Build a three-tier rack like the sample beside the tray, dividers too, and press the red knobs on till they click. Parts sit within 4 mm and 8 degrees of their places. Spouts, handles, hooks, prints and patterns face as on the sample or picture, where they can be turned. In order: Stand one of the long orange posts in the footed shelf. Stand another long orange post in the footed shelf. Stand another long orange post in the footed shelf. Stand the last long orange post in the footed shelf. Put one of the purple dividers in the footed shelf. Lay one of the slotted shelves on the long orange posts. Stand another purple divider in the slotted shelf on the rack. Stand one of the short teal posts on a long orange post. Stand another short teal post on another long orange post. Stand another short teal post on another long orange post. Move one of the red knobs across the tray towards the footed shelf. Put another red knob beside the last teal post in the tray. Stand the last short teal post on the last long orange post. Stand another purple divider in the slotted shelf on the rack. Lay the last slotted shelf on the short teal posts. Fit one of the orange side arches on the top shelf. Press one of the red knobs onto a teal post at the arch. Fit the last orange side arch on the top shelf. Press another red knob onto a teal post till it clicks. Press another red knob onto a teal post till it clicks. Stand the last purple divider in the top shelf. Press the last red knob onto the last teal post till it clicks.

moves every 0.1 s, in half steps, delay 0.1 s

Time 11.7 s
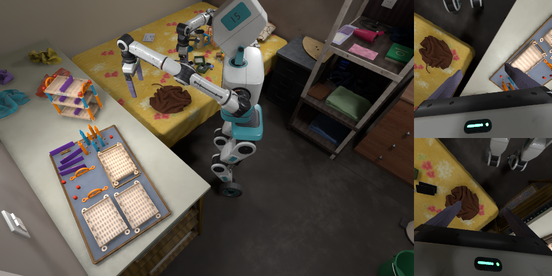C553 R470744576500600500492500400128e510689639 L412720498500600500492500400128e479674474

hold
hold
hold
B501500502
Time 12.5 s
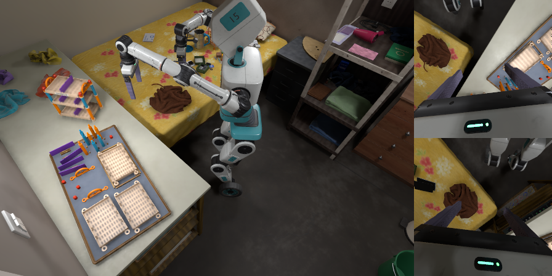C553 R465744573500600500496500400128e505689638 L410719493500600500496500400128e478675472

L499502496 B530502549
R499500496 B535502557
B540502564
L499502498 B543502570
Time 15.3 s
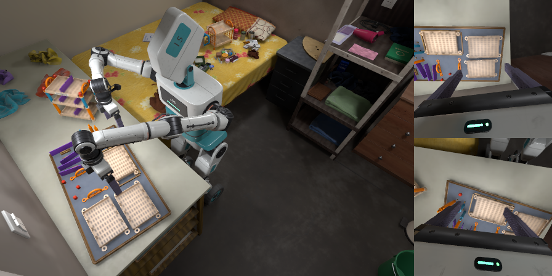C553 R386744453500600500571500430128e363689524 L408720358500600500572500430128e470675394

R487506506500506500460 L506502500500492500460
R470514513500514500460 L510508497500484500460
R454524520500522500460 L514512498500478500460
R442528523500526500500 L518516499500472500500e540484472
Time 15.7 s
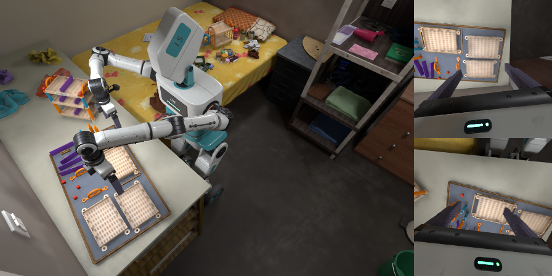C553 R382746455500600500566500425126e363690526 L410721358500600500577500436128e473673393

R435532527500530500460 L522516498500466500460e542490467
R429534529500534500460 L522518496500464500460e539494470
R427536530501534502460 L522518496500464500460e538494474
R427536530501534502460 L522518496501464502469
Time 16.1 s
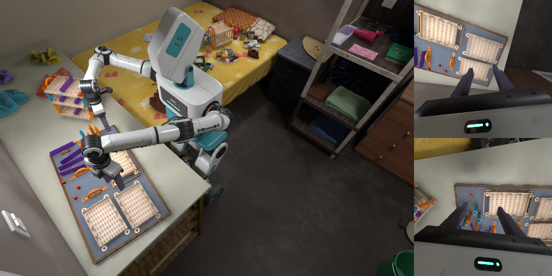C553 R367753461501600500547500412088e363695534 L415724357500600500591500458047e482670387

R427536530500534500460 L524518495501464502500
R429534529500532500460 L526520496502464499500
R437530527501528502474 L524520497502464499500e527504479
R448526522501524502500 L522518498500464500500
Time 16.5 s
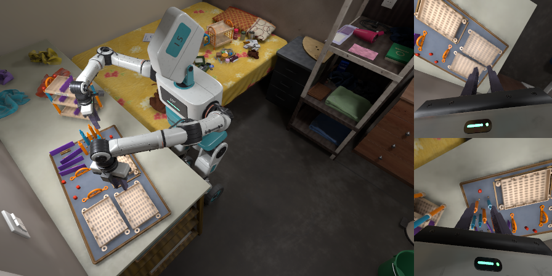C553 R352761467501600500524500403040e363700541 L420729356500600500599500484027e489668383

R463518515499518502500 L524518495500462500500
R476512511499512502500 L524518495500462500500e527502484
R487506506 L524520497500464500500e528506481
L524520495500464500500e525506484
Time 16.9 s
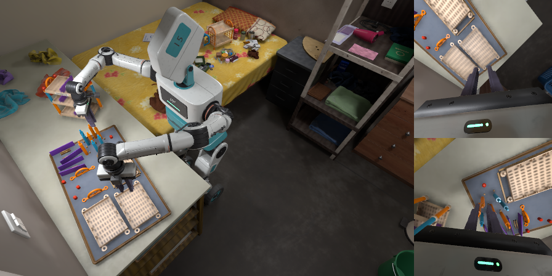C553 R344765471500600500512500401022e364702543 L425733356500600500599500512027e496668379

R500500500500500500500 L524518495502464499500
L524518497502464499500
L522518498500464500500e527508484
L522518496500464500500
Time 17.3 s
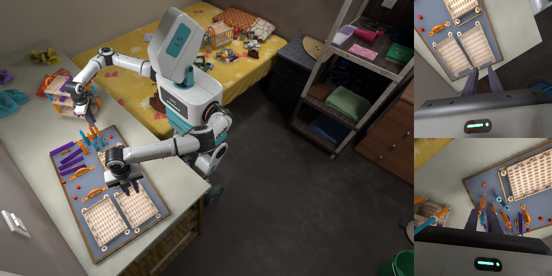C553 R344765471500600500512500401022e364702543 L430737355500600500592500539027e501669376

L520516496500468500500
L518514497500474500500
L512510499500480500500
L508506498500486500500e507506494
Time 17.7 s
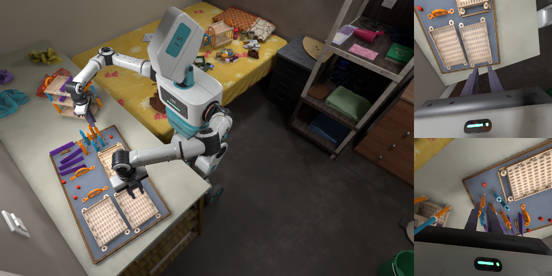C553 R344765471500600500512500401022e364702543 L434740354500600500581500558027e506670374

L504502499e503506495
Le501504498
hold
hold
R499520498
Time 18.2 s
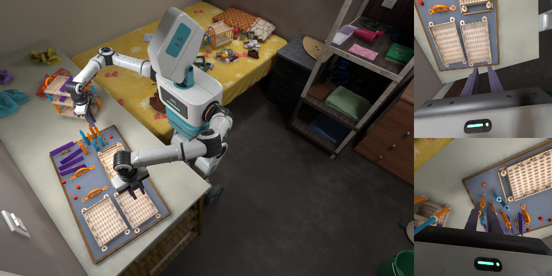C553 R344765471500600500512500401022e364702543 L435741354500600500579500562027e508671373

R499540498
R500542500
R500532500e499500498
R500516500e500498500
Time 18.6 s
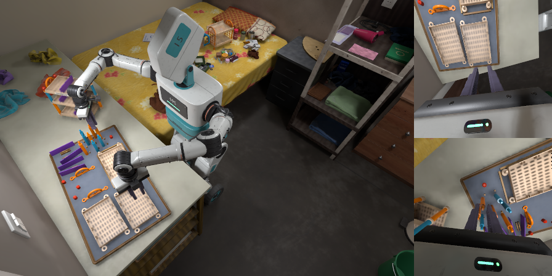C553 R344771470500600500512500401022e364704543 L435741354500600500579500562027e508671373

R500504500500500500500
hold
hold
R500500500500500500478
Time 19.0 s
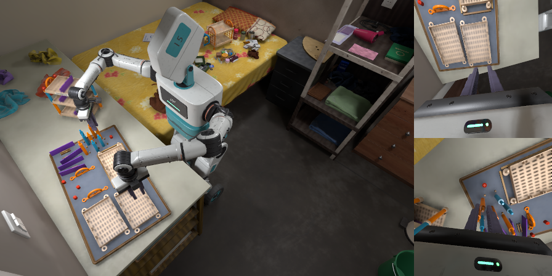C553 R344773470500600500512500401022e364704543 L435741354500600500579500562027e508671373

hold
hold
hold
hold
hold
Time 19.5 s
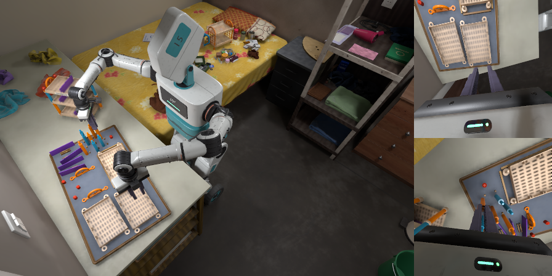C553 R344773470500600500512500401008e364704543 L435741354500600500579500562027e508671373

R500496500
R500482500
R502464499500504500500
R514448504500512500500
R533442511500520500500
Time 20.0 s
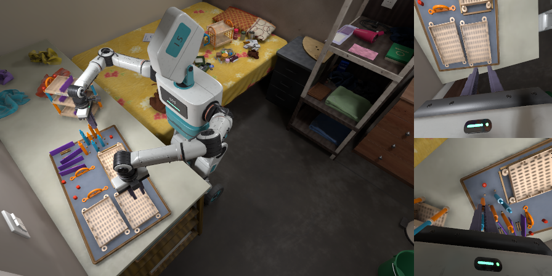C553 R344770470500600500510500401008e364703543 L435741354500600500579500562027e508671373

R557452517500524500500
R577470519502526499500
R585482506502528499500
R585486485501530498500e499482488
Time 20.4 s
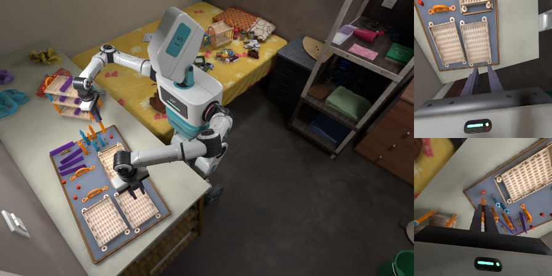C553 R356760473499600500493500400008e365701548 L435741354500600500579500562027e508671373

R572490456501528498500
R556492436499528498500
R541502434499524498500
R529510443499520498500
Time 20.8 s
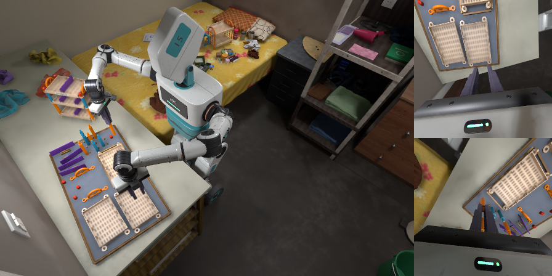C553 R371757465499600501472501404008e364696539 L435741354500600500579500562027e508671373

R518518461498516499500
R509520481498510501500
R503514495
hold
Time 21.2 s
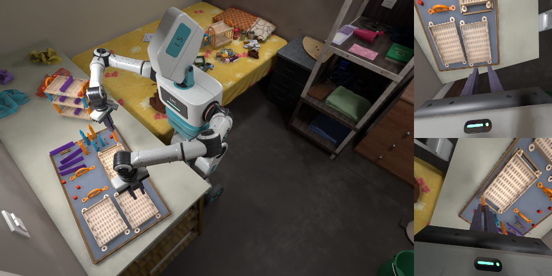C553 R376760457500600500461500408008e362696530 L435741354500600500579500562027e508671373

R500500500
hold
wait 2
R500506500
R499514498
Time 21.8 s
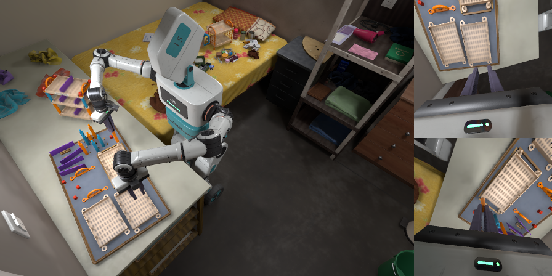C553 R376761456500600500461500408008e362696530 L435741354500600500579500562027e508671373

R498518499
R500516500
R500516500
R500518500
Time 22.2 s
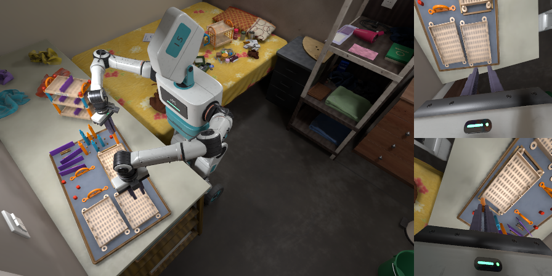C553 R376764456500600500461500408008e362697530 L435741354500600500579500562027e508671373

R500524500
R498528501
R498530501
R498534501
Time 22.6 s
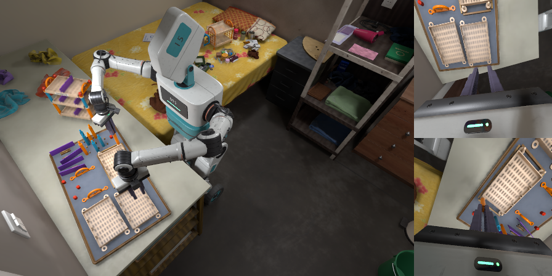C553 R376766456500600501461500408008e362698530 L435741354499600500579500562027e508671373

R498536501
R498536501e499506504
hold
R500524500
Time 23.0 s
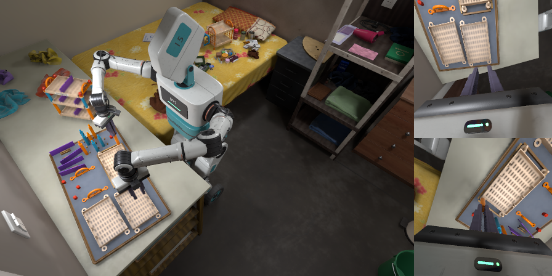C553 R376769456500600500461500408008e362699530 L435741354499600500579500562027e508671373

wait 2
R498512501
R498504501
R498502501
R500500500
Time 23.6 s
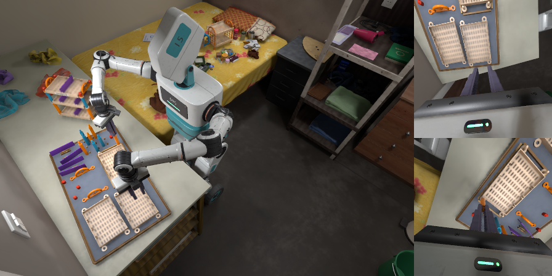C553 R376769456500600500461500408008e362699530 L435741354500600500579500562027e508671373

hold
hold
R500500500500500500515
hold
hold
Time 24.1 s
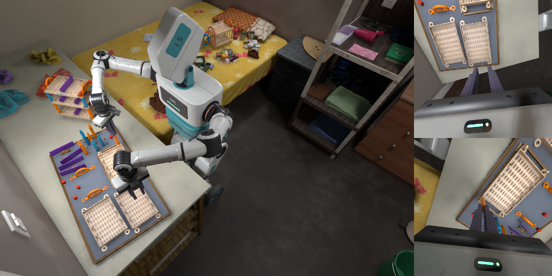C553 R376769456500600500461500408010e362699530 L435741354500600500579500562027e508671373

hold
R500498500
R500482500
R498462501500502500500
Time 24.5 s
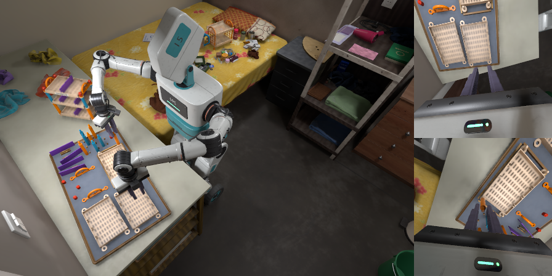C553 R376769456500600500461500408023e362699530 L435741354500600500579500562027e508671373

R487444506500510500500
R472438510500520500500
R445452520500526500500
R421474529500528500500
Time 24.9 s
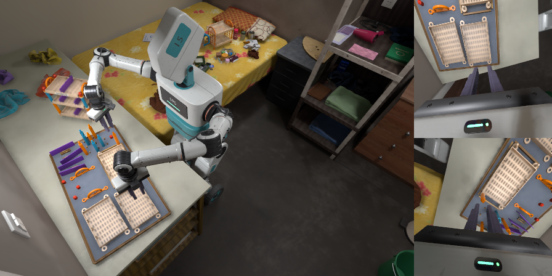C553 R371757458500600500451500413023e362695532 L435741354500600500579500562027e508671373

R410496535500528500500
R410510535500528500500e505506530
R410520535500528500500
R412522532501528502500
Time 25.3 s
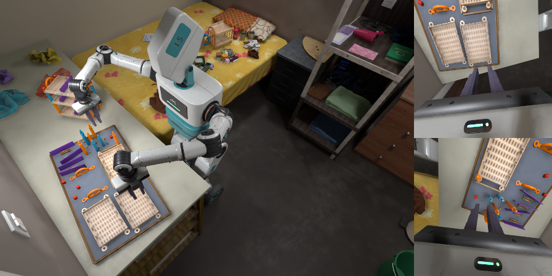C553 R352756465501600500434500425023e363697539 L435741354500600500579500562027e508671373

R425528528501526502500
R440528522501520502500
R462528513501514502500
R479524508501510502500
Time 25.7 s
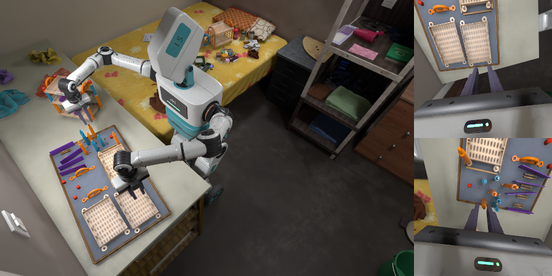C553 R337762471501600500422501438023e363699541 L435741354500600500579500562027e508671373

R491514505
hold
hold
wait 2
R498522501
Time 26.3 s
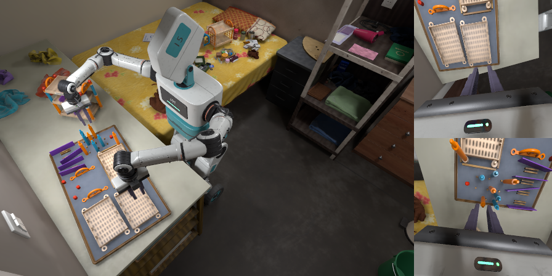C553 R335765472500600500420500440023e363701541 L435741354500600500579500562027e508671373

R496542501
R498544501
R500532500
R500516500
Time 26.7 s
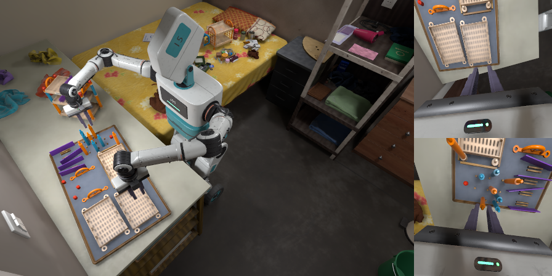C553 R335771472500600500420500440023e363703541 L435741354500600500579500562027e508671373

hold
R500500500
hold
R500500500500502500477
hold
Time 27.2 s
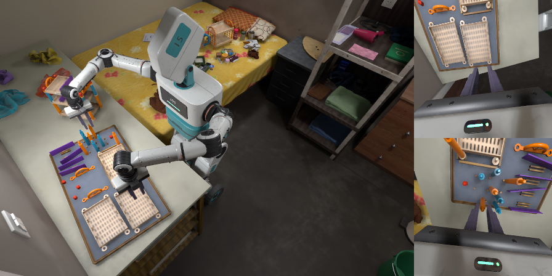C553 R335773472500600500420500440023e363703541 L435741354500600500579500562027e508671373

hold
hold
R500496500
R502480499
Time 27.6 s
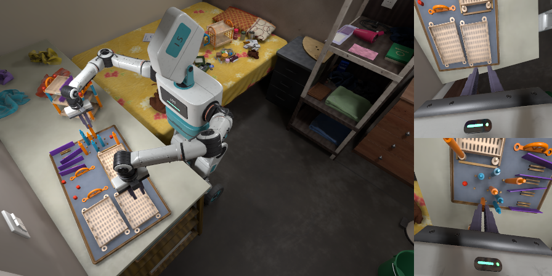C553 R335773472500600500419500441008e363703541 L435741354500600500579500562027e508671373

R506460498
R530450497
R559450495e506480513
R581460493e506480515
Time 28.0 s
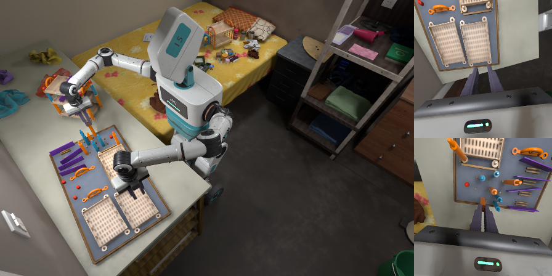C553 R338766471500600500419500441008e364701542 L435741354500600500579500562027e508671373

R597474490
R605486490
R607492489
R606494485
